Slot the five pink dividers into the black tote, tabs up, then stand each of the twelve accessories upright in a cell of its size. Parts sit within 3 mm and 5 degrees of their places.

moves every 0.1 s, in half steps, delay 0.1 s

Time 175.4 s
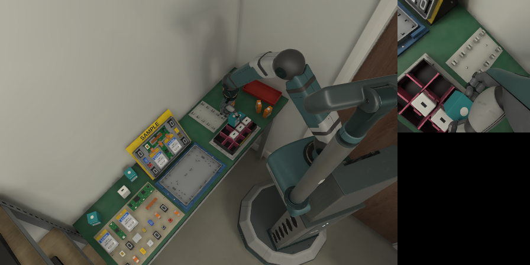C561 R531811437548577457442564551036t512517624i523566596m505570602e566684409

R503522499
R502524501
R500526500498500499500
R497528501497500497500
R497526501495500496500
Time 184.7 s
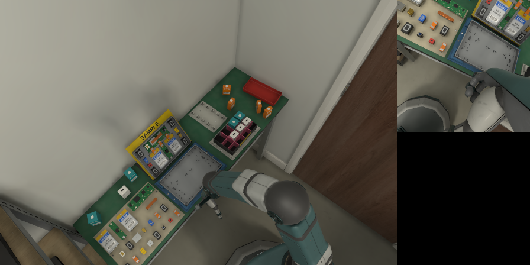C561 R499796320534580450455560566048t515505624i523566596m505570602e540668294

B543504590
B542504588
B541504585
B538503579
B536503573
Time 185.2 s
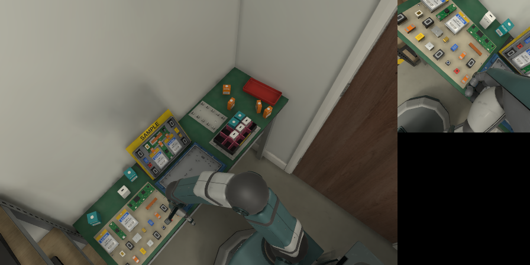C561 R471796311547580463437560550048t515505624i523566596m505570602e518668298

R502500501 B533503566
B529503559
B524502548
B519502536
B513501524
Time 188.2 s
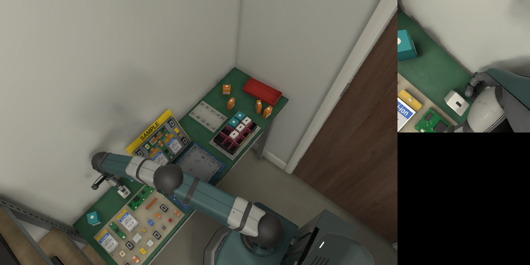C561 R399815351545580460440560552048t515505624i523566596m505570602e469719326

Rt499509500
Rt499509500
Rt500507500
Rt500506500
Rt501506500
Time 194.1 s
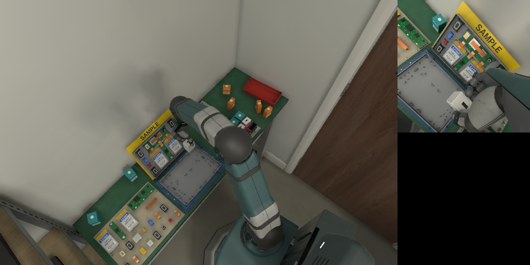C561 R486779391547580463437560550021t515533622i523566596m505572602e519673334

R629568562500504500500
R628580564500504500500
R625584561
R607580552502502501500
R583570540
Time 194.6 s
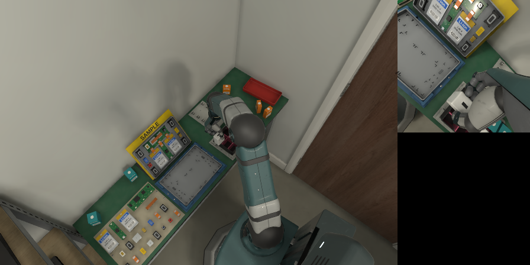C561 R517798406546580461439560552021t515533622i523566596m505572602e529681349

R551548524
R521526512
R505510504
R501504503
hold
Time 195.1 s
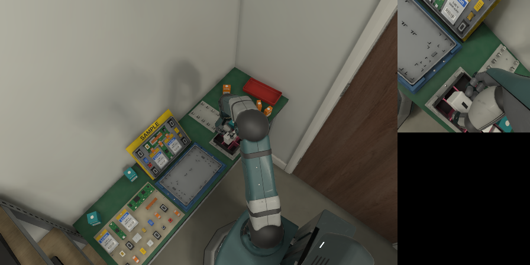C561 R524805410546580462439560552021t515533622i523566596m505572602e532685353

hold
R494500500502494501500
R490504499504490499500
R492510499504492499500
R498518499
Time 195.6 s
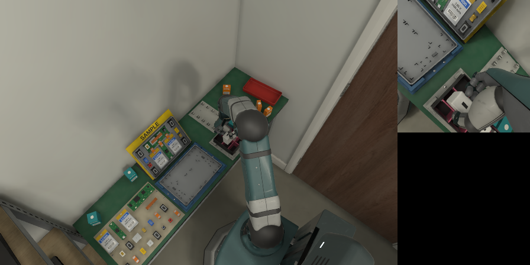C561 R523806410547581466436558551021t515533622i523566596m505572602e531685353

R500522500
R502524501500500500500
R502520501
R502518501
R502524501
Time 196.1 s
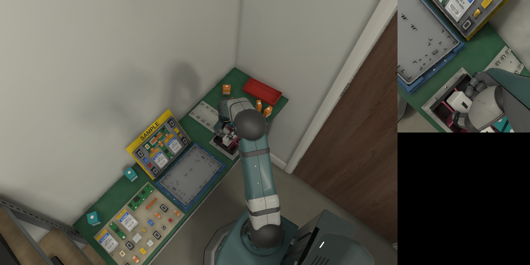C561 R523812410547581466436558551021t515533622i523566596m505572602e531688356

R500530500
R500530500
R499526497
R499520497
R499516497
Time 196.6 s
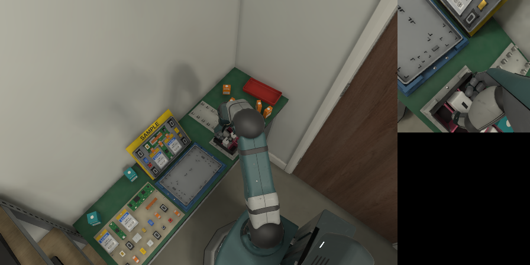C561 R523819410547581466436558551021t515533622i523566596m505572602e530692359

R500510500
R500506500
R500502500
hold
hold
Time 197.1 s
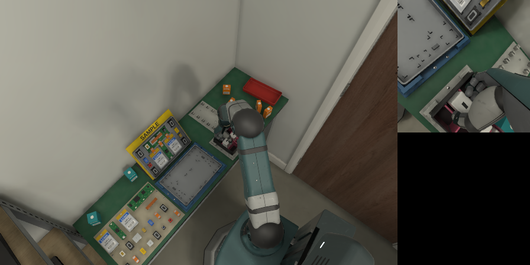C561 R523820410547581466436558551021t515533622i523566596m505572602e530693360

Rt503494501m500499500
Rt503493501
Rt503492501
Rt500493501m500501500
Rt498494500
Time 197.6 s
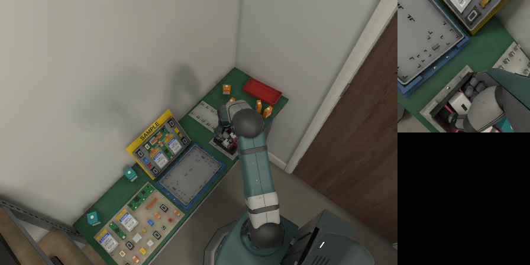C561 R523820410547581466436558551029t518525623i523566596m505571602e530693360

Rt497495500
Rt498497500
hold
hold
R501502503496516499500t499499501
R501504504494530500500
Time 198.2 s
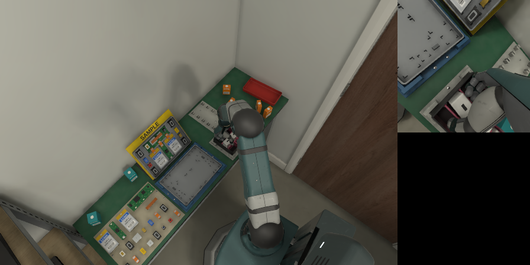C561 R523820410546581464438559553034t515520624i523566596m505572602e530694360

R503506503494524500500t500499501
R505504498
R504502495500502500500
hold
hold
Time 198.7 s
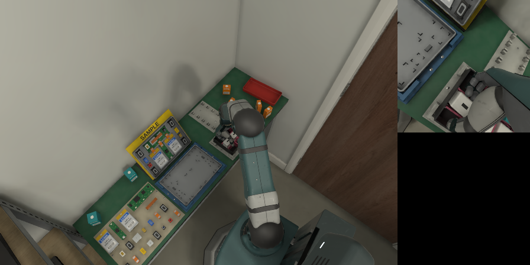C561 R524821409542580457445560558035t515519625i523566596m505572602e531695361

hold
Rt498505500
Rt498508499
Rt499510498
Rt500509498
Rt501509498
Rt501509498
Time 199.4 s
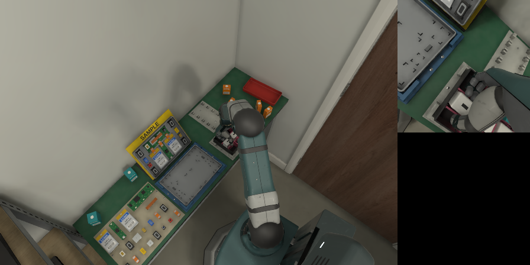C561 R524821409542580457445560558024t514530623i523566596m505572602e531695361

Rt501509498
Rt501509497
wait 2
Rt502507498
hold
R500500500
hold
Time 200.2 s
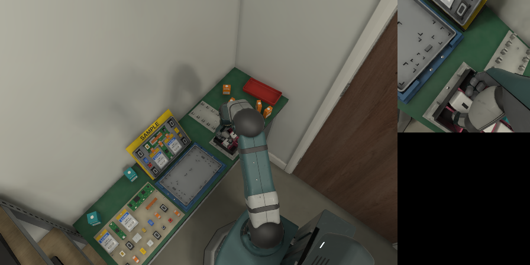C561 R524821409542580457444560558022t515533622i523567595m505573602e531695361

R500498500
R500496500
R500496500500496500500
R500498500500492500500
R501500498500492500500
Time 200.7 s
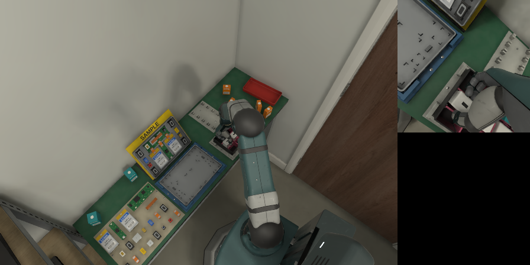C561 R524820409543580458443560557021t516534622i523567595m505573602e531694361

R503500499500494500500
R502502501500496500500t500506498
R500504500
R500504500t499506498
R500506500
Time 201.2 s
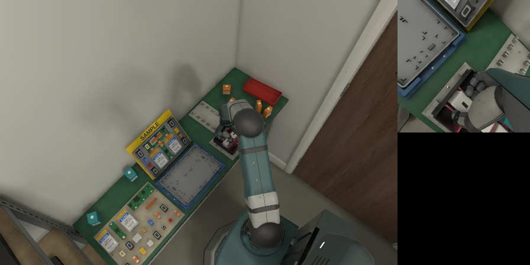C561 R524821409544580460441560554021t516534622i523566595m505573602e531695361

hold
hold
hold
Rt503494501
Rt503493501
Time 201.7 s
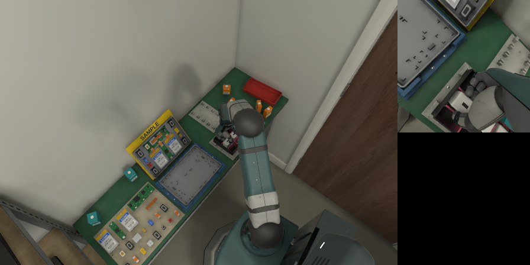C561 R524821409544580460441560554022t515532622i523566595m505572602e531695361

Rt503492501
Rt501493501i500500499m500501500
Rt499495500i500500499
Rt498498500
Rt498500499
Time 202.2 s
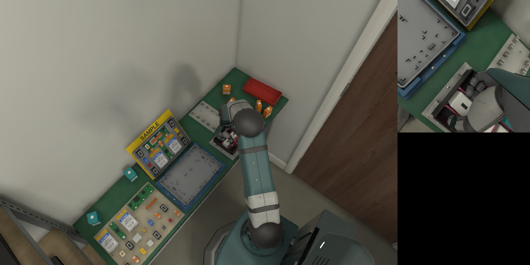C561 R524821409544580460441560554031t516523623i523566595m505572602e531695361

Rt499501499
R500500500
Rt500501500
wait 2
R497492501
R494478500500496500500
R479452495500484500500t500498500
R458432487500468500500t499497501
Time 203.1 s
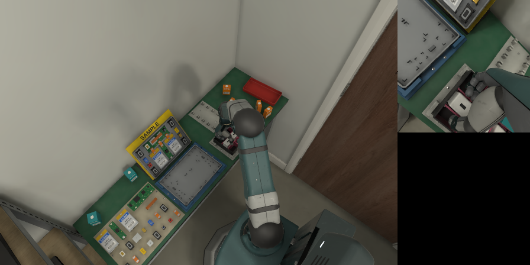C561 R523816409546580462439560552030t516524623i523566595m505573602e530692358

R425432473500440500500
R398446460498416499500t500498501
R390470457498410499500t500497501
R399488460498416499500
R432500472500442500500
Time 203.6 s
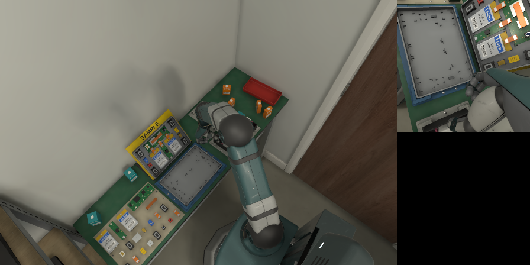C561 R499805401560580499420560502035t515519624i523566595m505573602e517684348

R463502485500468500500
R486500493500488500500
R496500499
R500500500500500500500
hold
Rt516508500i500514510m500511509
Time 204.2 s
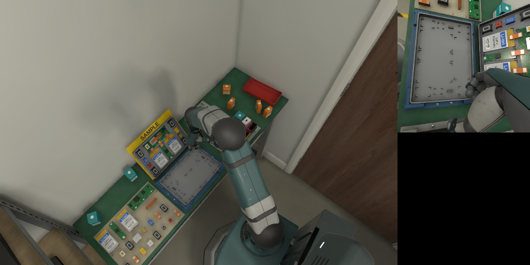C561 R494805400560580508421560490036t515519624i523566595m505573602e515684346

Rt542528492i500513510
Rt551548476i500511507
Rt535562460
Rt508553462
Rt495532476i500501500
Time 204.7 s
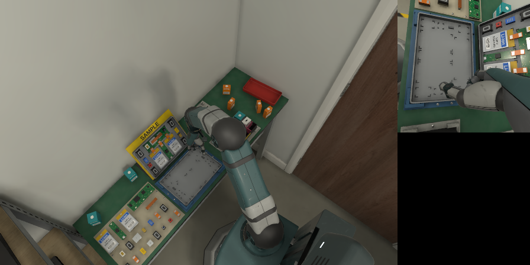C561 R494805400560580508421560490000t572573596i523580605m505584611e515684346

Rt497511491
Rt497504498
hold
R498500499500498500500t497502499i500487493m500486492
R491492497500492500500t499501499
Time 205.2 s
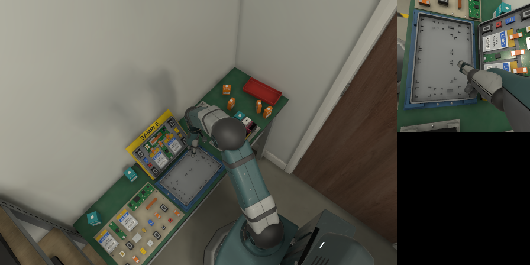C561 R494805400560580508421560490000t565595581i523580604m505583610e515684346

R474478491500478500500i500491495m500490494
R438450476500450500500i500497498m500497498
R407426463500422500500t498501500i500497498m500496497
R391416455500410500500t496502499i500496497m500496497
R394422458500412500500t501500500i500498499m500498499
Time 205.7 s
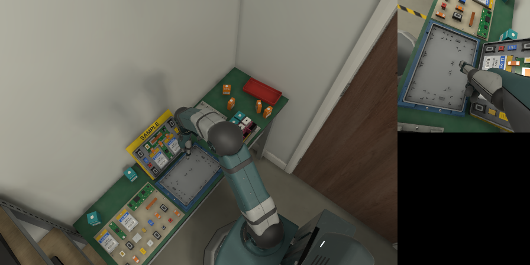C561 R480793395551580532432560458000t564596580i523566597m505568601e510678336

R425448473500436500500t502499500
R458474485498464499500
R484492497498486499500
R496498499
hold
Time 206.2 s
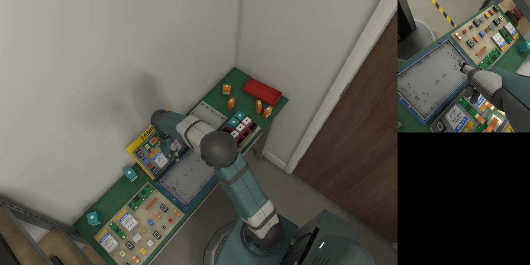C561 R465784390535580549454560435000t565595580i523565596m505567601e507676331

hold
Rt504491505
Rt502492504
Rt510487506
Rt525471506
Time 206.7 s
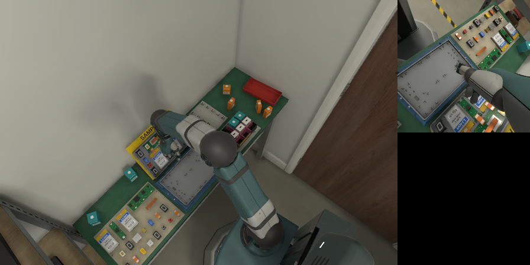C561 R465784390535580549454560435000t568587584i523565596m505567601e507676331

Rt524471506
Rt519469504
Rt510473504
Rt505475505
Rt503475504
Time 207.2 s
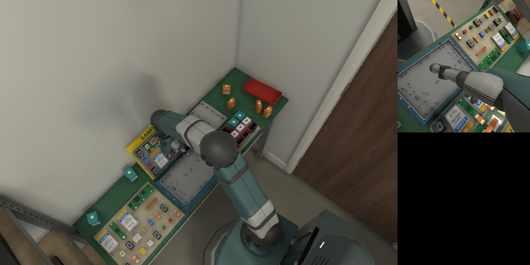C561 R465784390535580549454560435007t596543593i523565596m505567601e507676331

Rt498475506
Rt495475506
Rt493475505
R498500499t492475503
R492500497500494500500t493478501
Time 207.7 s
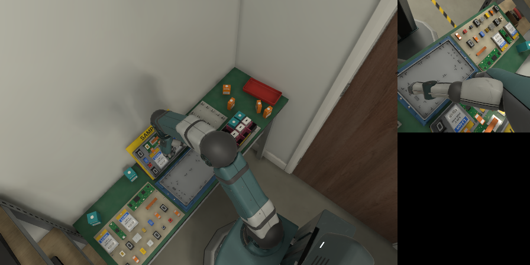C561 R465784390535580549454560435045t590506601i523565596m505567601e507676331

R481500493500484500500t493485502
R454500482500462500500t491491504
R425500472500438500500t488495507
R401500461500420500500t485496508
R390502457500412500500t484497508
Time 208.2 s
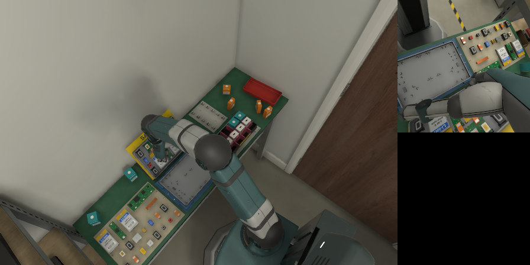C561 R449784385512580559484560422062t574489609i523565596m505567601e501678328

R386506458500410500500t484498507
R383512459500410500500t482498507
R384530461499412502500t481499506
R389548465501416503500t480500506
R408566472501430503500t481500504
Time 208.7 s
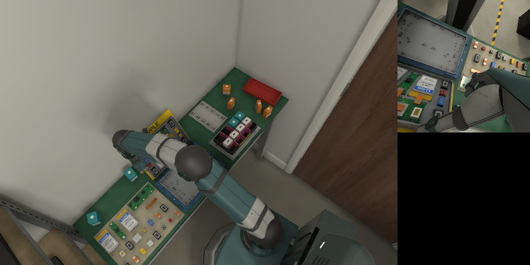C561 R418790374467580550545560434065t545486620i523565596m505567601e486689325

R431574478500448500500t481501503
R462576489500472500500t483501502
R484576497501488503500t482501501
R498570499
R501560498
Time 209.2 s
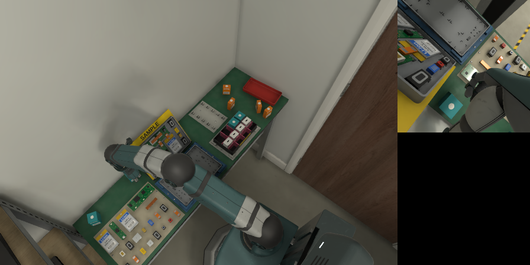C561 R407809371455580540560560447064t517487623i523565596m505567601e477702327

R500540500
R500520500
R502508501500500500500
hold
hold
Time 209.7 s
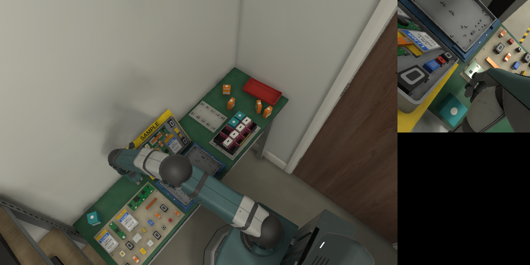C561 R407815370455580540560560447063t515488623i523565596m505567601e476705327

hold
Rt500513502
hold
Rt500513501
Rt500507500
hold
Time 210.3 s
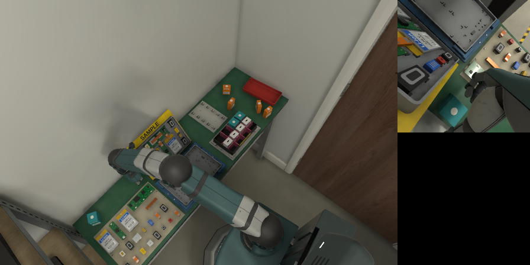C561 R407815370455580540560560447048t515503625i523565596m505567601e476705327

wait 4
R495504507t500499500
R491508514500502500500
R492520512
R497532503
R500534500
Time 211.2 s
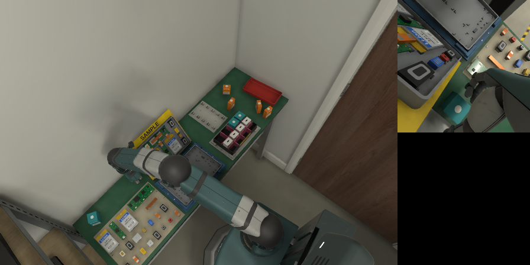C561 R406818372455580540559560446047t515504625i523565596m505567601e474709329

R500532500
R497522503
R494514504
R496506505
R499502502
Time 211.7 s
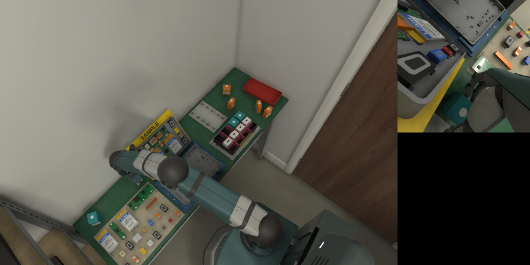C561 R405824373455580540559560447047t515504625i523565596m505567601e473714330

hold
hold
Rt499510500
Rt496508500
Rt496509500
Rt498510499
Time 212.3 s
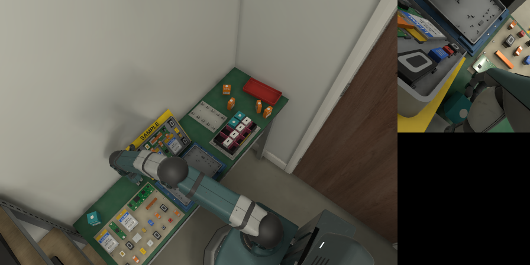C561 R405824373455580540559560447040t513511625i523565596m505567601e473714330

Rt500510499
Rt501509499
Rt501509499
Rt500509499
hold
Rt501509499
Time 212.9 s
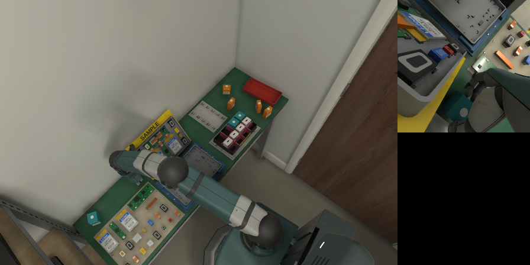C561 R405824373455580540559560447036t511516624i523566596m505568601e473714330

hold
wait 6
R500498500
R500494500
R500492500
R500488500
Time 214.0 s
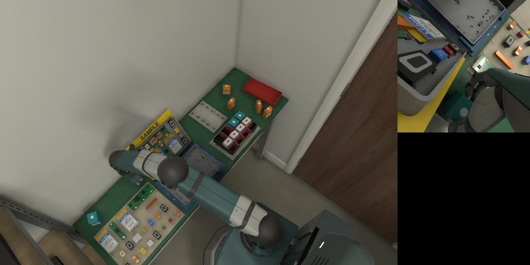C561 R405823373455580540559560447036t511516624i523566596m505569601e473713330

R500480500
R500456500
R500430500
R500410500
R499402502
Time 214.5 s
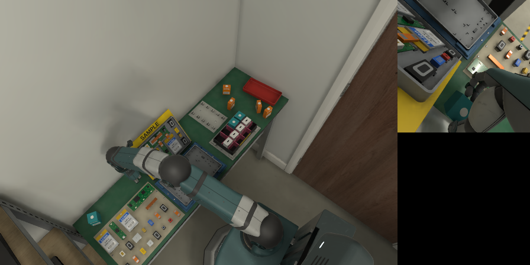C561 R405809373455580540559561447036t511516624i523566596m505569601e476705328

R500400500
R500398500
R500400500
R501402503
R507418505500506500500
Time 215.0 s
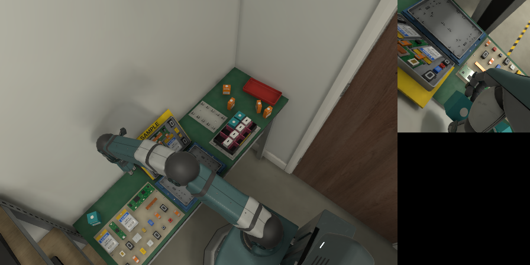C561 R405783373455580540559560447036t511516624i523566596m505569601e482693324

R520440509500514500500
R550466522500534500500
R579486534500556500500
R603496545498574499500
R614500551498582499500
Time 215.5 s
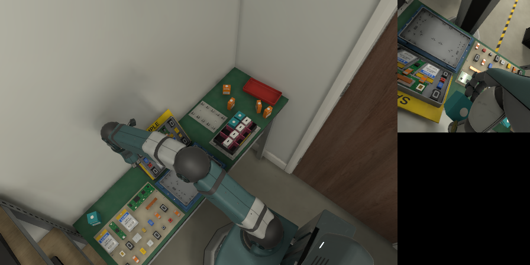C561 R421775380473580554535561429036t511516624i523566596m505569601e491684325

R617500554498588499500
R616500556500590500500
R618500556498592499500
R619500559498592499500
R617500560498594499500
